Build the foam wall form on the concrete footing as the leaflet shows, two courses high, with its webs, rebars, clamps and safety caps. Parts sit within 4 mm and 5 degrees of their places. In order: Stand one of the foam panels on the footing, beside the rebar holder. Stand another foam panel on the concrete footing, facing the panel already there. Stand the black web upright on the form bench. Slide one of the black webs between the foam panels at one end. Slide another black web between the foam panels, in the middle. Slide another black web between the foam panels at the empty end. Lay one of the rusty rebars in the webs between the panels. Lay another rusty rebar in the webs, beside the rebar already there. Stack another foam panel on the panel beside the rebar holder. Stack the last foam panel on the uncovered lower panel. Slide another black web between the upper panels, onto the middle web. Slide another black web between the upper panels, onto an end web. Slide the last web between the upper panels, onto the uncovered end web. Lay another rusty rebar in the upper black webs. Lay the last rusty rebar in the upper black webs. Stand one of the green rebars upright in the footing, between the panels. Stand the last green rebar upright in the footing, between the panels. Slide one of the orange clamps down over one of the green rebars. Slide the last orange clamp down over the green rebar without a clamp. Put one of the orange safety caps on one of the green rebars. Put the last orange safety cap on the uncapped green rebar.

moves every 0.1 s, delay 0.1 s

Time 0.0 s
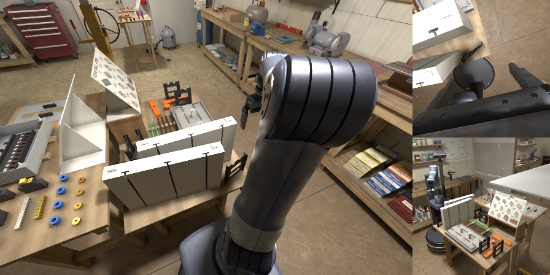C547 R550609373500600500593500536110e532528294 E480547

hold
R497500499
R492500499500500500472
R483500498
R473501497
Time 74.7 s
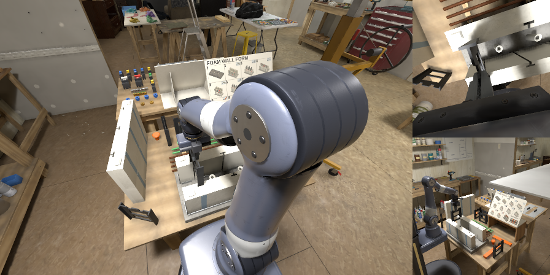C547 R491631347500600499594501533004e523526284 E480547

R501506500
R500512500
R500517500
R500523500
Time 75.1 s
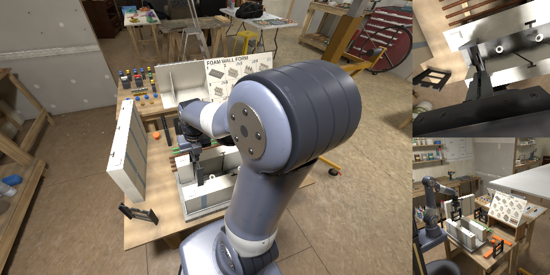C547 R491635347500600498594500533004e521527287 E480547

R501529500
R501535500
R500537500
R500535500
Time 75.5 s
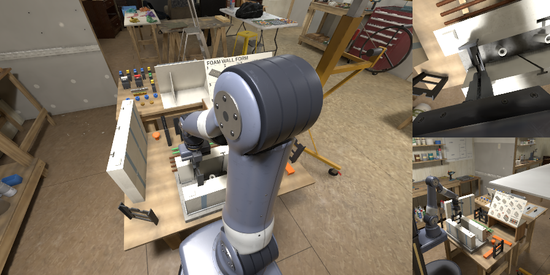C547 R491649347500600498594500533004e516530298 E480547

R501531500
R501526500500500500500
R500519500
R500512499
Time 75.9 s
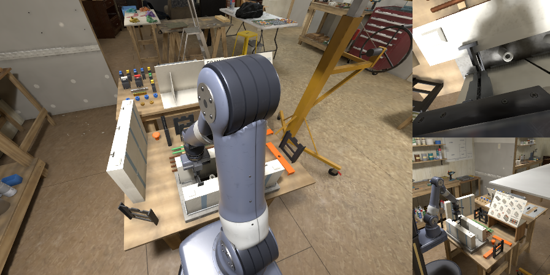C547 R491663347500600498594500533004e511533307 E480547

R501507499
R501503500
R501502500500500500525
hold
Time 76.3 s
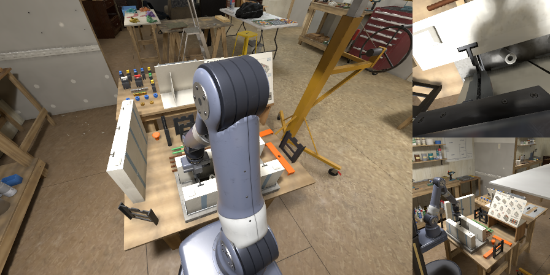C547 R491665347500600498594500533004e511534308 E480547

hold
hold
hold
hold
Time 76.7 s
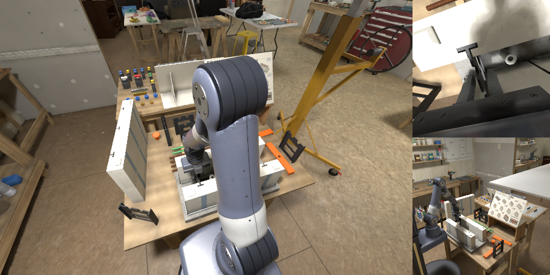C547 R491666347500600498594500533029e510534309 E480547

hold
hold
R501493499
R501486499
R500478500
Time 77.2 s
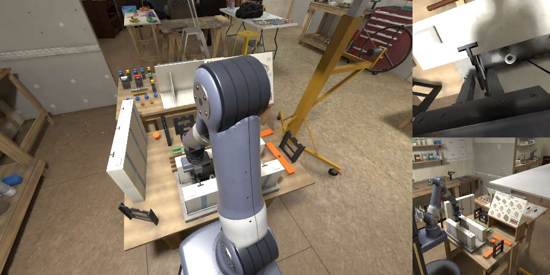C547 R491663347500600499594500533029e512533306 E480547

R499472500500499500503
R496466497500495500500
R491462494500491500500
R482464488500489500500
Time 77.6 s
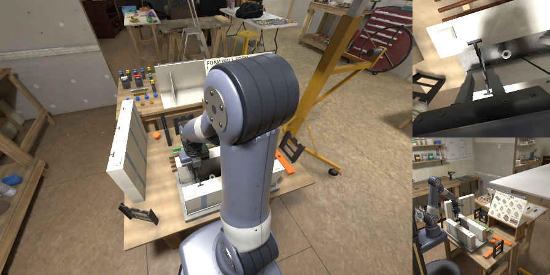C547 R488648346500600499592500540032e517529295 E480547

R473470483500487500500
R465477480500485500500
R460482477500483500500
R458488475499482500500
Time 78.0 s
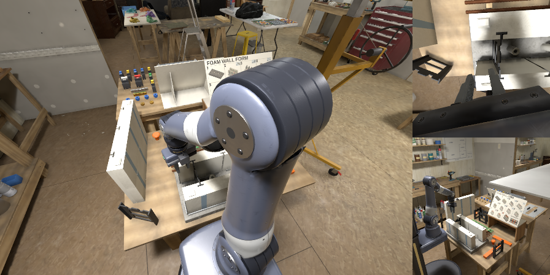C547 R474637337501600500580499560032e517527286 E480547

R458493475499482501500
R458497476500482501500
R459500476500482501500
R458503475500482501500
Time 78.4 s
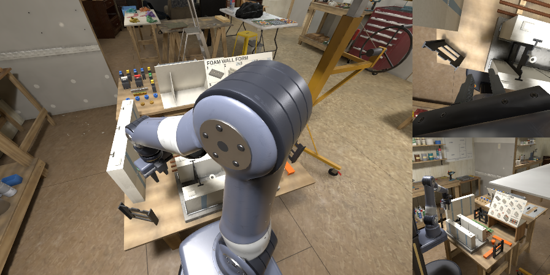C547 R455635326501600500561499579032e512528286 E480547

R458507475500483501500
R459513476499483501500
R461520478499483500500
R469527482500485501500
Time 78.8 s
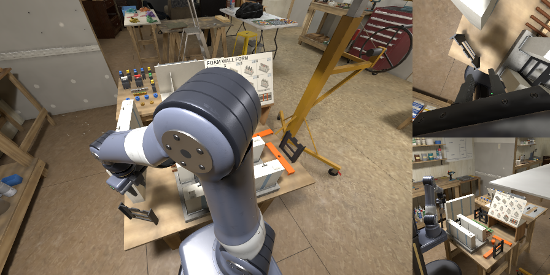C547 R438641315501600500538500592032e499531287 E480547

R477533487500487501500
R486534492500489501500
R493531496500492501500
R499523499500495501500
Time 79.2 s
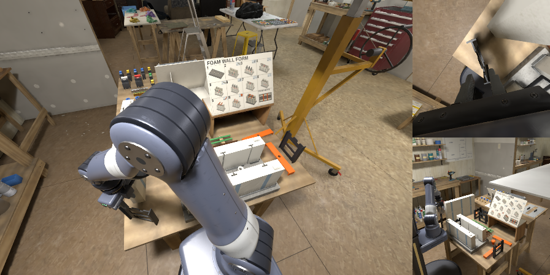C547 R431653311501600500523499597032e489536289 E480547

R501514500500497501500
R501506500500498500500
hold
hold
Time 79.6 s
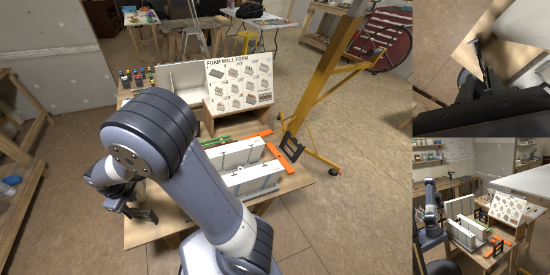C547 R430659311501600500519499598032e485538291 E480547

hold
R501501500
R501504500
R501507500
R501510500499500501500
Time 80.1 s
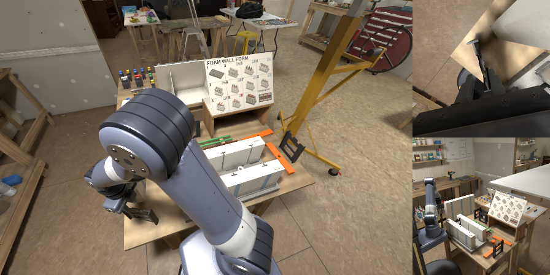C547 R430661311501600500519500598032e484539291 E480547

R500515500
R500519501500499501500
R501519501
R502518500500500500500
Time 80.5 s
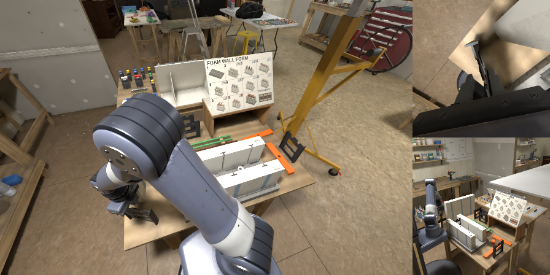C547 R430667311500600500518500598032e480541293 E480547

R501516500
R500513500
R501507500
R501503500500500500468
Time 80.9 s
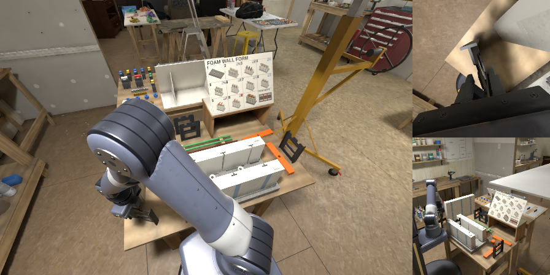C547 R430674311500600500518500598032e475545295 E480547

R501501500
R501501500
hold
hold
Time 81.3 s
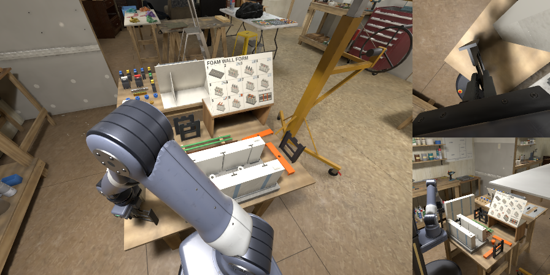C547 R430675311500600500519500598007e475546295 E480547

hold
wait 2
R501492499
R501484499
R501477500
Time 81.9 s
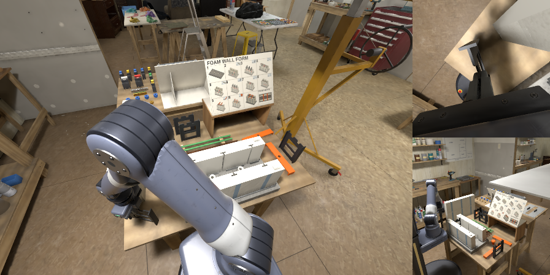C547 R430673311500600500519500598004e477544294 E480547

R502470501
R504459502
R507451503500501500500
R512449505500505500500
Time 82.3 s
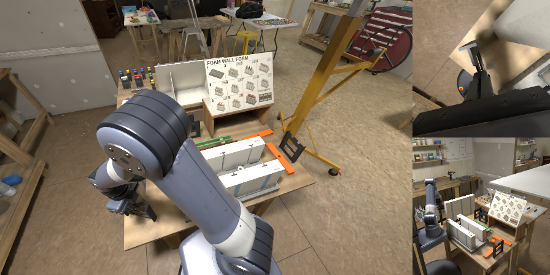C547 R431658312500600500519500598004e488536290 E480547

R517449508500508500500
R523452511500510500500
R528457513500512500500
R534462516500513500500
